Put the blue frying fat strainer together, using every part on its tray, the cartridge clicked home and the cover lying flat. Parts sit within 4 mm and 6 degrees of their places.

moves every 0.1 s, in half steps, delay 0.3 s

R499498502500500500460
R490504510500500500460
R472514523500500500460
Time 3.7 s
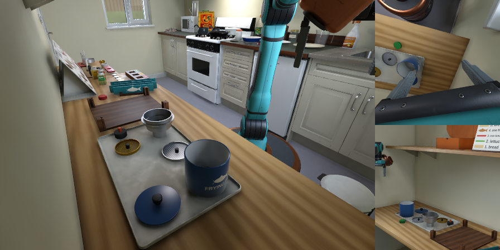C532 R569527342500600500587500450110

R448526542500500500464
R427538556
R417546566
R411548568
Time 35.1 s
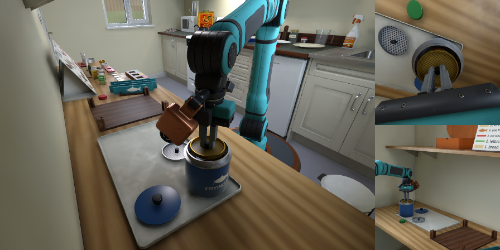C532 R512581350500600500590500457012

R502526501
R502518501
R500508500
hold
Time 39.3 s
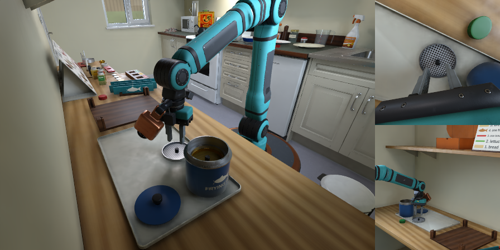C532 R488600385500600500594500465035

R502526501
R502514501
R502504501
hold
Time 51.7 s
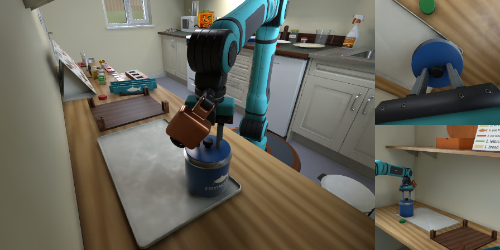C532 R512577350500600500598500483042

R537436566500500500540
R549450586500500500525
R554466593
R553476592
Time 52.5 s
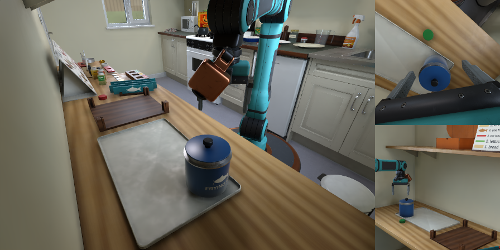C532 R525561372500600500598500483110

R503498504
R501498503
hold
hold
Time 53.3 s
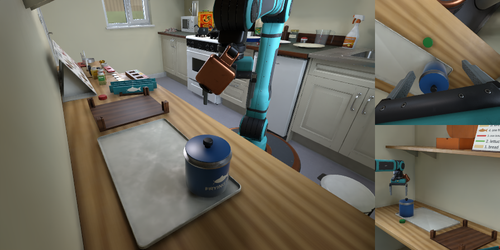C532 R527560376500600500598500483110

hold
hold
hold
hold
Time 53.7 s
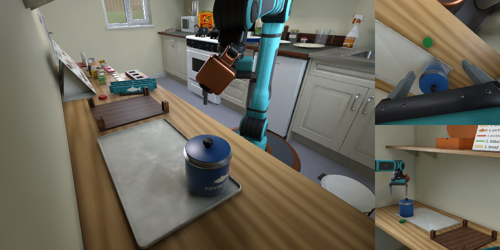C532 R527560376500600500598500483110

done
